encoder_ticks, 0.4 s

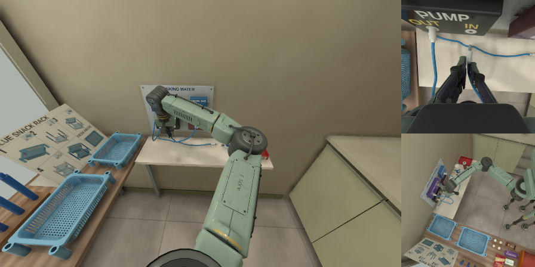R joints 47 95 -79 93 79 -92 60, 837 -30 117, 31 -9 -95, -26 -96 1, 8. Torso joints 526. Base. Head -16 38. Camera 239 -24 564, 76 -22 -62, -28 -96 0
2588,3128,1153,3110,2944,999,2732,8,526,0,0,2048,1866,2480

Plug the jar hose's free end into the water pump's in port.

2586,3127,1153,3104,2943,999,2730,0,526,0,0,2048,1866,2480
